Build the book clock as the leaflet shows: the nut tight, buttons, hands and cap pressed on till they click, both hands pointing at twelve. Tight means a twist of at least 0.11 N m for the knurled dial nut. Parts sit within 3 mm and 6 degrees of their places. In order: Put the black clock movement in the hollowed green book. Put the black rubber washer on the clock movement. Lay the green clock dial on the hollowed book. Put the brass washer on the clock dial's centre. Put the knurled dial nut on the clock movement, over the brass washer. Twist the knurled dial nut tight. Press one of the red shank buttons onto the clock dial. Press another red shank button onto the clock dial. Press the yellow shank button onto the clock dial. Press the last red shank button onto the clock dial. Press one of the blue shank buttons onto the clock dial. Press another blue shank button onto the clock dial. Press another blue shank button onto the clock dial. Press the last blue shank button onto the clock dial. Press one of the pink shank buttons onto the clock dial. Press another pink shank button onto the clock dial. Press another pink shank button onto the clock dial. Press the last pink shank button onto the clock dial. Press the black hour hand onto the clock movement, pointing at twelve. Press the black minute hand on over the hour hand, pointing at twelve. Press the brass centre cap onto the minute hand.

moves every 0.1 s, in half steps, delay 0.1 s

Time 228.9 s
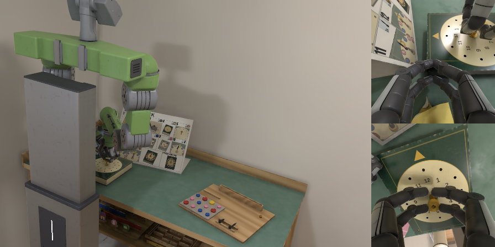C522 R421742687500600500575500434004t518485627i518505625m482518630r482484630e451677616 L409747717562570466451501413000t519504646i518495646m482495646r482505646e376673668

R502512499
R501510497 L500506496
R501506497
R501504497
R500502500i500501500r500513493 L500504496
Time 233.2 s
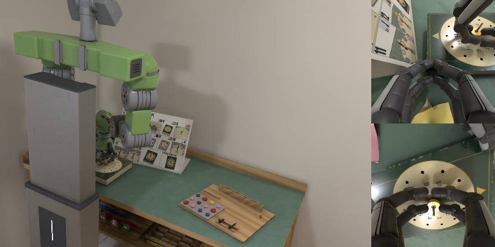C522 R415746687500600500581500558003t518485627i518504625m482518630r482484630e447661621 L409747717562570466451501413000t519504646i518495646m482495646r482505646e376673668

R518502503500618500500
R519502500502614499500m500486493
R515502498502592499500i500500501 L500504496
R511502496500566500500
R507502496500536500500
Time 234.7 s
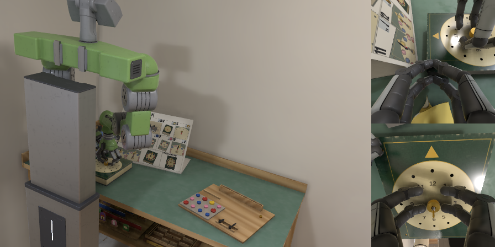C522 R420747688500600500589500455033t518475631i518524630m482525630r482476630e449659620 L409747717562570466451501413000t519504646i518495646m482495646r482505646e376673668

R493498500500446500500t500500499m500501500r500499500
R487498501500416500500
R484498500500396500500
R484500496500386500500
R484500493501384502500
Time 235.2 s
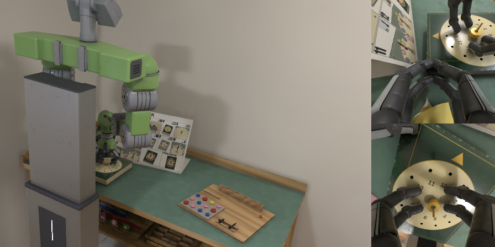C522 R417747688500600500598500521036t518474630i518526631m482526631r482474630e447661621 L409747717562570466451501413000t519504646i518495646m482495646r482505646e376673667

R486500488501384502500
R489498486500384500500
R493498484500382500500
R494500482500384500500
R499500482500384500500
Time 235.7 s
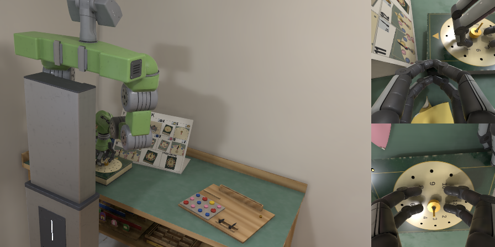C522 R414747685500600500527500596036t518474630i518526631m482526631r482474630e447665617 L409747717562570466451501413000t519504646i518495646m482495646r482505646e376673668

R502500480500384500500
R506500483500384500500
R509500483499384498500
R512500486499384498500
R514500489500384500500
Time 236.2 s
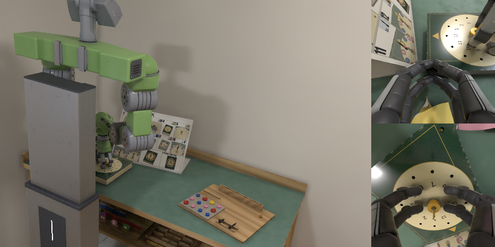C522 R415747681500600500437500578036t518474630i518526631m482526631r482474630e449668613 L409747717562570466451501413000t519504646i518495646m482495646r482505646e376673668

R518500492498384501500
R519498496500382500500
R518500499500384500500 L500506496
R517500501500384500500
R516498507500384500500
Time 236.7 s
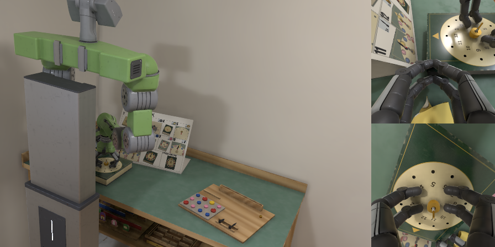C522 R419747679500600500404500472036t518474630i518526631m482526631r482474630e452673610 L409747717562570466451501413000t519504646i518495646m482495646r482505646e376673668

R513500511500382500500
R510500513502382499500
R508500514502384499500
R506498515500384500500
R502498515500388500500
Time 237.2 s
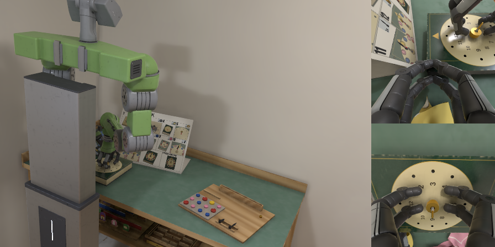C522 R422747682500600500469500405036t518474630i518526631m482526631r482474630e452675612 L409747717562570466451501413000t519504646i518495646m482495646r482505646e376673668

R498500513500406500500
R498500508502432499500
R500500504502464499500 L500504496
hold
hold
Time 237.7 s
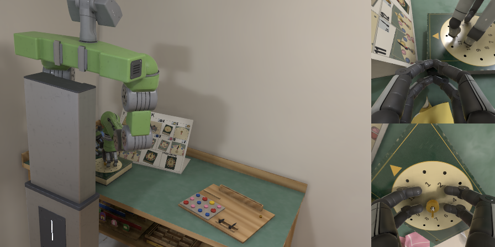C522 R422747686500600500541500409036t518474630i518526631m482526631r482474630e452676615 L409747717562570466451501413000t519504646i518495646m482495646r482505646e376673668

hold
R498498501500478500500t500506500i500494500m500494500r500505500
R496498505500458500500t500512500i500489500m500489500r500511500
R496498505500454500500i500489500m500488500r500512500
R497500502500460500500t500501498i500494497m500494497r500506497 L500506496
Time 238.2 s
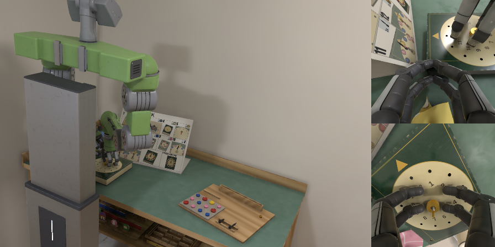C522 R422747686500600500558500418020t518483630i518519631m482519631r482480631e451676616 L409747717562570466451501413000t519504646i518495646m482495646r482505646e376673668

R498500501501472502500t500504496i500488492m500487492r500513492
R498500501501482502500t500510492i500481485m500478484r500522484
Rt500512493i500482488m500477484r500524484
R500496500500498500500t500507496i500490495r500523484
Rt500504499i500495499m500479486r500522486
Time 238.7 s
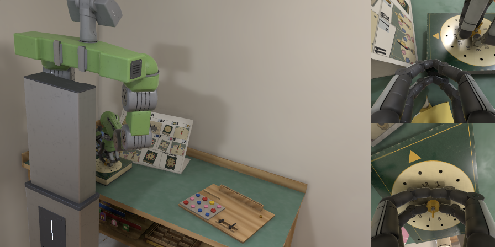C522 R421747687500600500572500431000t518491624i518503621m482517629r482482629e451676616 L409747717562570466451501413000t519504646i518495646m482495646r482505646e376673668

R502498499500504500500t500502499i500496499m500480488r500520488
R502498496500524500500t500501499i500498499m500483489r500518489
R505498492500548500500t500499500i500501501m500485492r500515492
R506498487500580500500t500498501i500503502m500487493r500513493
R507498484500604500500t500498501i500504502m500489494r500511494
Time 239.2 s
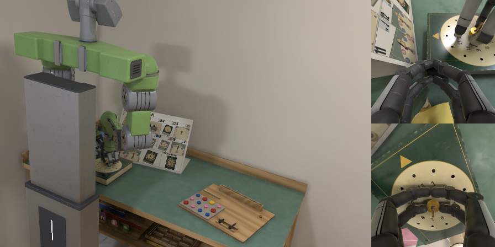C522 R422747686500600500545500410000t518489626i518504624m482517629r482482630e452676615 L409747717562570466451501413000t519504646i518495645m482495646r482505646e376673668

R505498481500614500500t500498501m500490494
R502498480498616501500i500502501m500490495r500510494
R498498480498616501500m500490494r500511494
R494498482500616500500t500501499i500499499m500489493r500512493
R491498485500616500500i500498499m500488493r500514493
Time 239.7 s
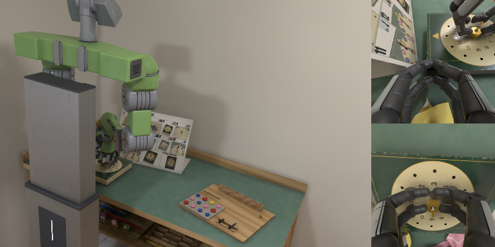C522 R422747681500600501444501417004t518488627i518507625m482517629r482482630e452674611 L409747717562570466451501413000t519504646i518495645m482495646r482505646e376673668

R487498487498616501500t500502499i500497498m500487493r500514492
R486498488498616501500m500486492r500515491
R483498491500616500500
R483498494500616500500i500500501m500487493r500514492
R483498499500616500500i500501501
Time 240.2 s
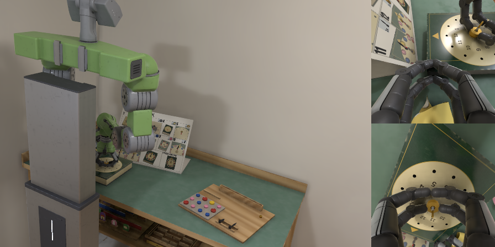C522 R418747679501600500400501499000t518489626i518505623m482517629r482482630e451671611 L409747717562570466451501413000t519504646i518495645m482495646r482505646e376673668

R483498503501616502500t500499501m500488494r500513493
R484498505501618502500
R486498508501616502500i500501500m500489494r500512493
R488498512500616500500t500499500i500502501
R492498514500616500500m500489494r500511494
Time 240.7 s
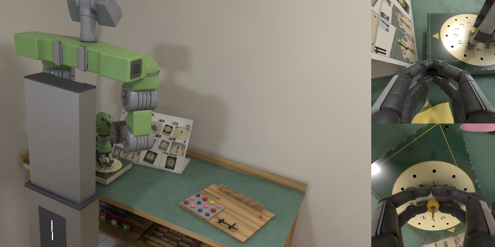C522 R414747682500600500460500592002t518488627i518506624m482517629r482482630e448666615 L409747717562570466451501413000t519504646i518495645m482495646r482505646e376673668

R495498515500616500500e494490517
R498498515503616501500i500499499m500488493r500512493e497504514
R502498515502618499500t500501500i500498499m500487493r500513493e498500513
R506496515500618500500t500501499m500486492r500513492
R510496513500618500500t500502499i500498499r500514492
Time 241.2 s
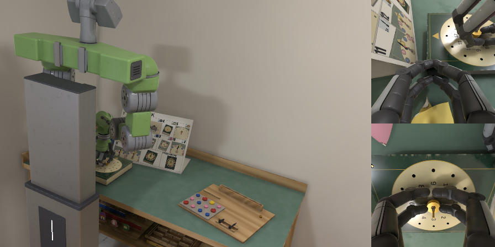C522 R415747686500600499561500579001t518489626i518506624m482518629r482482629e447664620 L409747717562570466451501413000t519504646i518495645m482495646r482505646e376674667

R512496509502616499500t500501499r500513492
R516496507502616499500i500499500m500486493
R516496504500616500500t500499501i500501501m500487493r500513493
R516498500500614500500r500512493
R514498496502594499500
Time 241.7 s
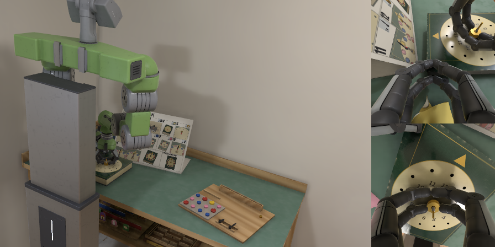C522 R419747688500600500599500485000t518489626i518505624m482518629r482482629e448660621 L409747717562570466451501413000t519504646i518495645m482495646r482505646e376674667

R511498496500566500500i500501500m500488493
R505496497500536500500t500499500i500501500m500488494r500511494
hold
hold
R502498499t500501499m500487493r500512493
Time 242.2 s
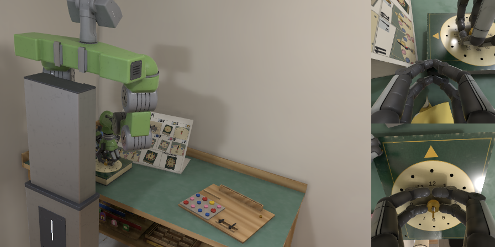C522 R420747688500600500589500455002t518488626i518506624m482518629r482482629e449659620 L409747717562570466451501413000t519504646i518495645m482495646r482505646e376674667

R502498499500500500500i500499499
R502498499500504500500t500497501i500504501m500492495r500508495
R501498497500506500500t500490504i500513505m500501499r500499499e500504500
Rt500487504i500519506m500507501r500493501e500512500
Rt500490503m500508501r500491501e500514500
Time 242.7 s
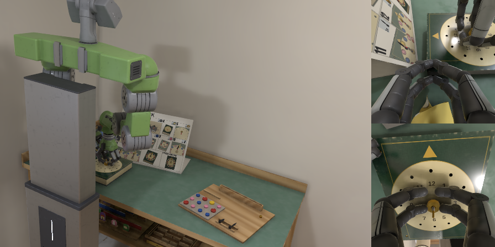C522 R420747687500600500588500453022t518479629i518517629m482520629r482480629e449660620 L409747717562570466451501413000t519504646i518495645m482495646r482505646e376674667

R502498499i500509502m500507502
R502500499500496500500t500498501r500497501 Lt500474484i500536476m500535475r500465475
R497500499500472500500m500501500 Lt500478487i500531481m500530480r500469480
R492500502500446500500 Lt500482490i500525485m500525485r500475485
R488498503500416500500
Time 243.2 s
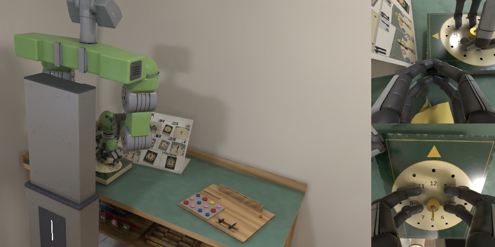C522 R419747688500600500596500471036t518474631i518526630m482526631r482474631e449660620 L409747717562570466451501413000t519504646i518495646m482495646r482505646e376674667

R484500500500394500500 Lt500481489i500526485m500526484r500473484
R483500494500384500500 Lt500480489i500527484m500528483r500472483
R483498491500384500500 Lt500479488i500528483m500529482r500471482
R486500488500384500500 L500504496t500478487i500529482m500530481r500470481
R487500487500384500500 Li500531481m500531480r500469480
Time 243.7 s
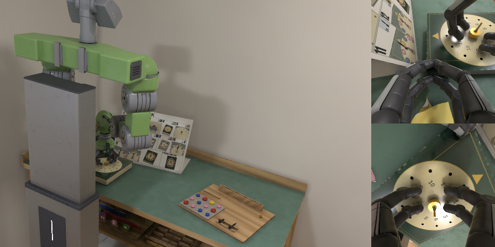C522 R415747687500600500575500567036t518474631i518526630m482526630r482474631e447663620 L408747717562570466451501413000t519504646i518495646m482495646r482505646e376674667

R491500485500382500500 Lt500477486i500532480m500532479r500468479
R494500482500382500500 Lt500476485i500533479m500533478r500467478
R499500479498384501500 Lt500475485i500533478m500533477r500466477
R502498480498384501500 L501506495t500475484i500534477m500534476r500465476
R506498483500382500500 Lt500474483i500535475m500535474r500465474
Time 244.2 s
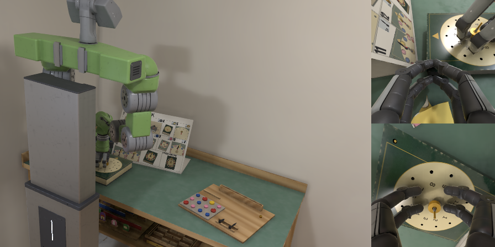C522 R414747683500600500487500599036t518474631i518526630m482526630r482474631e447666616 L409747717562570466451501413000t519504646i518495646m482495646r482505646e376674667

R509500483500382500500 Lt500473482i500536474m500536473r500464473
R512500486500384500500 Li500537473m500537473r500463472
R516500488500384500500 L500506496t500472481i500538472m500538471r500462471
R518500492500382500500 Li500539471m500539470r500461470
R518500494500382500500 Lt500474483i500536475m500536474r500464474
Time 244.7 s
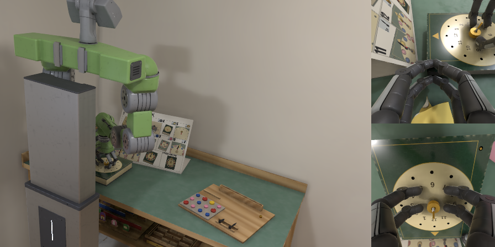C522 R417747679500600500403500525036t518474631i518526630m482526630r482474631e451671611 L409747717562570466451501413000t519504646i518495645m482495646r482504646e376674667

R518500499499384498500 Lt500477486i500532479m500532479r500468479
R516500504500384500500 Lt500481489i500527484m500527484r500473484
R516500507500382500500 Lt500480489m500528483r500472483
R515498510500382500500 Lt500479488i500529483m500529482r500471482
R512498512502382499500 Lt500478487i500530481m500530480r500470480
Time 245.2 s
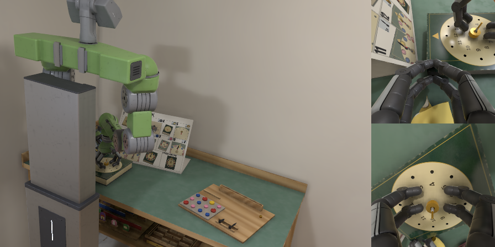C522 R421747680500600500424500434036t518474631i518526630m482526630r482474631e452674610 L409747717563570466451501413000t519505646i518495646m482495646r482505646e376674667

R508500514502384499500 L500504496t500477486i500531480m500531479r500469479
R505500516500384500500 Li500532479m500532478r500468478
R503498517500388500500 Lt500476485i500533478m500533477r500467477
R500498512500406500500 Lt500475484i500534477m500534476r500466476
R498498508500432500500 L501506495i500535476m500535475r500465475
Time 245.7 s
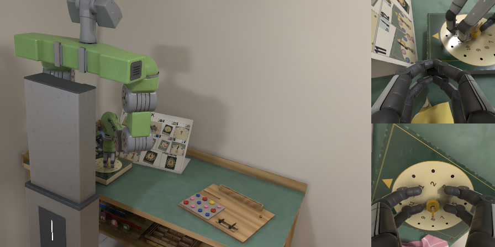C522 R422747685500600499525499403036t518474631i518526630m482526630r482474631e452676614 L409747717562570466451501413000t519504646i518495646m482495646r482505646e376674667

R499500503501464502500 Lt500474483i500536475m500536474r500464474
R500500500503488501500 L500504496t500473482i500536474m500537473r500463473
Lt500472482i500537473m500537472r500462472
R500498500500500500500 Lt500472481i500538472m500538471r500462471
Lt499471481i500539471m500539470r500461470
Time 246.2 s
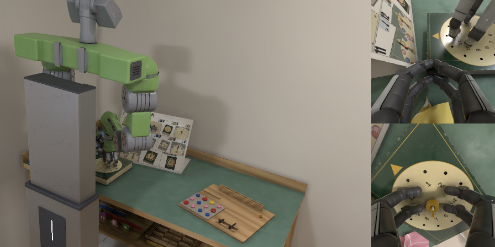C522 R422747685500600500541500409036t518474631i518526630m482526630r482474631e452677614 L409747717562570466451501413000t519504646i518495645m482495646r482504646e376674667

Lt499471480i500539470r500461469
R501500497500496500500t500504500i500497500m500497500r500503500 Li500539471r500461470
R500500500500478500500t500509500i500492500m500492500r500509500 Lt500475484i500535477m500535476r500466476
R498500504500462500500t500511500i500488500m500488500r500512500 Lt500479488i500530482m500530481r500470481
R496498505500456500500t500501499i500497499m500497499r500503498 Lt500482490i500525486m500525485r500475485
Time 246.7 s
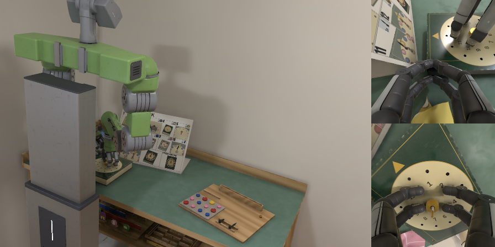C522 R422747686500600500554500416021t518482631i518519631m482519631r482481631e451677615 L409747717562570466451501413000t518504646i518495646m482495646r482505646e376674667

R497500502500460500500t500504496i500490494m500490494r500510494 Lt500481489i500526485m500526484r500474484
R497498502502472499500t500510492i500483488m500482488r500519487 Lt500480489i500527484m500527483r500473483
R498498501502482499500t500515491i500479486m500477485r500524484 Lt500479488i500528483m500528482r500472482
Rt500510495i500486492r500523485 Li500529482m500530481r500471481
Rt500504499i500494498m500478486r500522486 L501502495t500478487i500530481m500531480r500470480
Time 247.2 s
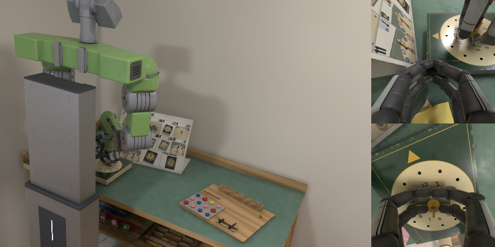C522 R421747687501600500572500431000t518492624i518505622m482517629r482483629e451677616 L409747717562570466451501413000t518504646i518495646m482495646r482505646e376674667

Rt500503499i500495498m500480487r500521487 Lt500477486i500531480m500531479r500469479
R502498499501504502500t500501499i500497499m500482490r500518489 Lt500476486i500532479m500532478r500468478
R504498495501524502500t500499500i500499500m500485492r500516491 L500504496t500475485i500533478m500533477r500467477
R507498491498548501500t500498501i500501501m500487493r500513493 Lt500475484i500534477m500534476r500466476
R506498487498578501500t500498501i500503502m500489494r500511494 Lt500474484i500535476m500535475r500465475
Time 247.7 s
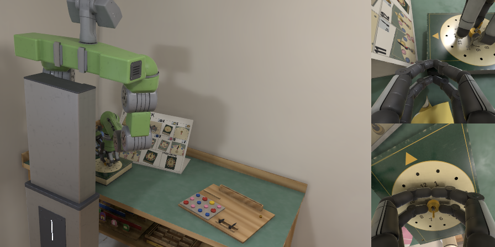C522 R422747686500600500559500419000t518490626i518504623m482517629r482483629e451677615 L409747717562570466451501413000t518504646i518495646m482495646r482505646e376674667

R506498483500602500500t500498501i500504502m500490495 Lt500473483i500536475m500536474r500464474
R505498481500614500500t500498501m500491496r500510495 Lt500473482i500537474m500537473r500463473
R502498480500616500500i500502501 Lt500472481i500538472m500538471r500462471
R498498480500616500500m500490495 Lt500471480i500539471m500539470r500461470
R493498481500616500500t500501499i500499499m500489494r500512494 Li500539470r500461469
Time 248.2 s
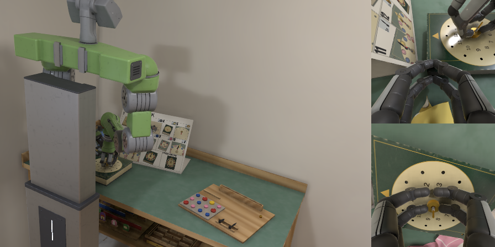C522 R422747683500600500473500404004t518488627i518508625m482517629r482483629e452676612 L409747717562570466451501413000t519504646i518495645m482495646r482504646e376674667

R490498483500616500500i500498498r500512493 L500506496
R486500485498616501500m500488494r500513493 Lt500474483i500535475m500535474r500465474
R484500489498616501500t500501499i500498499m500488493 Lt500478487i500530481m500531480r500470480
R483498491500616500500m500488493r500514492 Lt500482490i500525486m500525485r500475485
R482498497500616500500t500501500i500499500 Lt500486493i500519491m500520490r500480490
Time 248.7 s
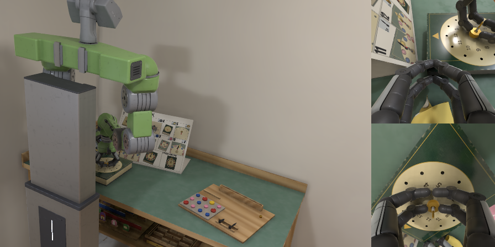C522 R419747679500600500403500477001t518489626i518506624m482517629r482483629e452673610 L409747717562570466451501413000t519504646i518495645m482495646r482505646e376674667

R481500500500616500500 Li500520490m500520489r500480489
R483498503501616502500i500500501r500513493 Lt500484492i500521489m500522488r500478488
R485498506501616502500t500499500i500501501m500489494 L501504495t500483491i500522488m500523487r500477487
R487498510500616500500t500499501r500512494 Li500523487m500524486r500476486
R488498512500616500500t500499501i500502501m500490495r500511494 Lt500482490i500525486m500525485r500475485
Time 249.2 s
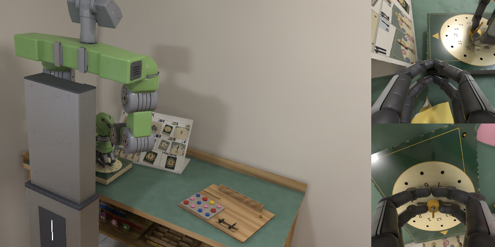C522 R415747681500600500441501581001t518489626i518506624m482517629r482483629e449667614 L409747717562570466451501413000t519505646i518495645m482495646r482505646e376674667

R492498514501618502500 Lt500481489i500526485m500526484r500474484
R495498515501618502500t500499500 Lt500480489i500527484m500527483r500473483
R499498514500616500500 Lt500479488i500528483m500528482r500472482
R504498514502616499500 L500506496t500478487i500529482m500529481r500471481
R508498514502616499500t500501499i500499499m500488494r500512493 Li500530481m500530480r500470480
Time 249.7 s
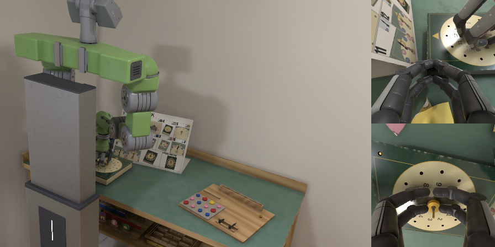C522 R414747685500600500543500590004t518488626i518508625m482518629r482483629e447663619 L409747717562570466451501413000t519505646i518495645m482495646r482505646e376674667

R510498513500616500500t500502499i500498498m500487493 Lt500477486i500531480m500531479r500469479
R513498511500616500500r500513493 Lt500476485i500532479m500532478r500468478
R516498507502616499500i500498499 Lt500475485i500533478m500533477r500467477
R518498503502616499500i500499500 Lt500475484i500534477m500534476r500466476
R518498499500614500500i500500501 Lt499474483i500535476m500535475r500465475
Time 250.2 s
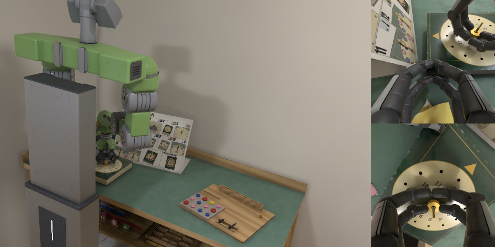C522 R417747688500600500599500517000t518490626i518506623m482517629r482483629e447659622 L409747717563570466451501413000t519505646i518495645m482495646r482505646e376674667

R514498496500594500500t500499500i500501501r500512493 Lt499473483i500536475m500536474r500464474
R510498497500566500500t500499501m500488494r500512494 Lt500472482i500536474m500537473r500463473
R505498497500536500500i500501501r500511494 Lt500475484i500533477m500534476r500466476
Rm500489494 L500504496t500479488i500529483m500529482r500471482
Ri500501500 Lt500483491i500523488m500523487r500477487
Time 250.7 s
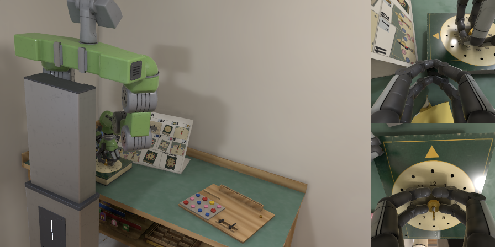C522 R420747688500600500590500455002t518489626i518506625m482517629r482483629e449658621 L409747717562570466451501413000t519505646i518495645m482495646r482505646e376674667

Ri500501500 Lt500485492i500520490m500520489r500480489
R501498497500500500500t500499500i500501500m500490495r500510495 Lt500484492i500521489m500522488r500478488
R501498497500504500500t500496501i500505502m500494497r500506497 Lt500483491i500523488m500523487r500477487
R502498499500506500500t500490503i500513505m500502500r500497500 Lt500482491i500524487m500524486r500476486
Rt500487504i500517506m500508502r500491502 Lt500481490i500525486m500525485r500475485
Ri500514504m500509502r500491502 Lt500480489i500526485m500526484r500473484
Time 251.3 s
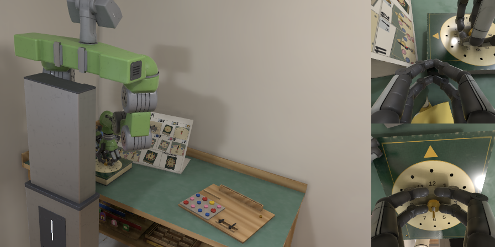C522 R420747688500600500588500453017t518482629i518515628m482519629r482482629e449658621 L409747717562570466451501413000t519505647i518495646m482495646r482505646e376674667

Rr500493501 Li500527484m500528483r500472483
R501500497500496500500m500503500r500497500 Lt500479488i500528483m500529482r500471482
R497500499500474500500 L501506495t500478487i500529482m500530481r500470481
R493500500500446500500 Li500530481m500531480r500469480
R487498501500416500500 Lt500477486i500531480m500532479r500468479
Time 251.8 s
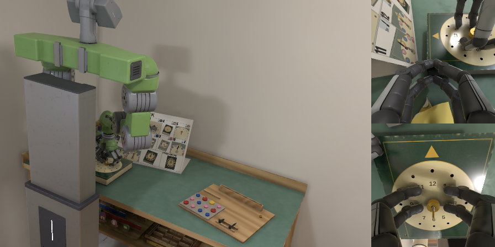C522 R420747688500600500594500465035t518474631i518526631m482526631r482474631e448659621 L409747717562570466451501413000t519505647i518495645m482495646r482505646e376674667

R484498500500394500500 Lt499476485i500532479m500532478r500467478
R484500496500384500500 Lt499475485i500533478m500533477r500466477
R483500491501382502500 Lt500474484i500534477m500534476r500466476
R486498488501384502500 Lt500474483i500535476m500535475r500465475
R489498486500384500500 Lt500473483i500536475m500536474r500464474
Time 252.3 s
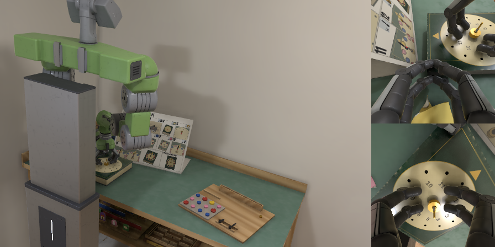C522 R415747687500600500581500559035t518474631i518526631m482526631r482474631e447662620 L409747717562570466451501413000t519505646i518495645m482495646r482505646e376674667

R491500485500384500500 Lt500472482i500537474m500537473r500463473
R494500482500384500500 Lt500472481i500537472m500538471r500462471
R499500482500384500500 Lt500471480i500538471m500539470r500461470
R503500482500384500500 Li500539470m500539469r500461469
R508500482500382500500 Lt499470480i500539471
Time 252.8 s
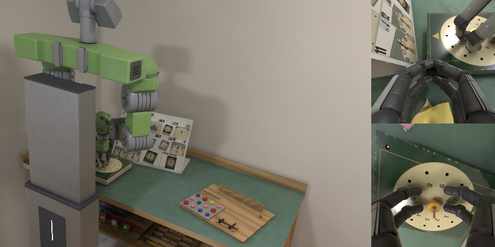C522 R414747683500600500487500599035t518474631i518526631m482526631r482474631e448666616 L409747717562570466451501413000t519504646i518495645m482495646r482504646e376674667

R509500483500382500500
R511498484500384500500 Lm500539470
R513498487500384500500
R516500493499384498500
R519500496499384498500
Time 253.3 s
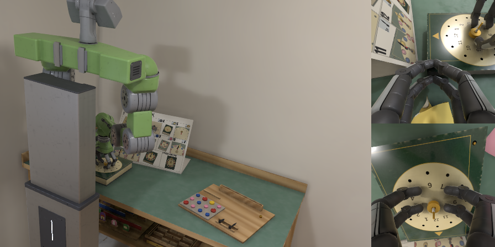C522 R416747679500600501407500536035t518474631i518526631m482526631r482474631e450670611 L409747717562570466451501413000t519504646i518495645m482495646r482504646e376674667

R518500499500382500500
R517500501500382500500 L500504496
R517500506500384500500
R515498510500384500500
R512500512500384500500
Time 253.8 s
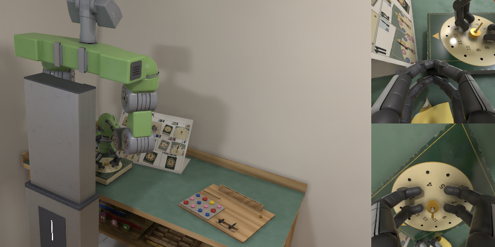C522 R420747680500600500417500444035t518474631i518526631m482526631r482474631e452673610 L409747717562570466451501413000t519504646i518495645m482495646r482504646e376674667

R508498514500382500500
R505498516502382499500
R502498515502388499500
R500500512500408500500
R500500507500432500500
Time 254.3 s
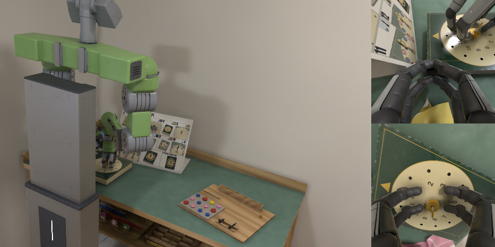C522 R422747684500600500509500400035t518474631i518526631m482526631r482474631e452675613 L409747717562570466451501413000t519504646i518495645m482495646r482504646e376674667

R500500504502462499500
R500498500
R499498498
hold
R502500499500498500500t500505500i500497500m500497500r500503500
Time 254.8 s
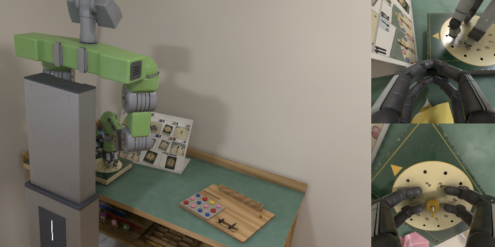C522 R422747685500600500540500409035t518474631i518526631m482526631r482474631e452676615 L409747717562570466451501413000t519504646i518495645m482495646r482504646e376674667

R498500501500480500500t500510500i500492500m500492500r500508500
R498500504501460502500t500511500i500488500m500488500r500512500
R496498505501456502500t500500499i500497499m500497499r500503499
R498498504500460500500t500504496i500490494m500490494r500511494
R498500501500472500500t500510493i500483488m500481488r500519487
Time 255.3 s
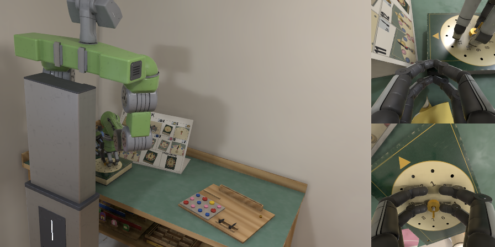C522 R421747686500600500563500422018t518483630i518517630m482519630r482481631e451676616 L409747717562570466451501413000t519504646i518495645m482495646r482504646e376674667

R498498501500482500500t500515491i500478485m500476484r500525484
R500498500t500510494i500485491r500524484
Rt500505498i500492497m500477486r500523485
Rt500504499i500494498m500478487r500522487
R502498499500504500500t500503499i500495498m500480488r500520488
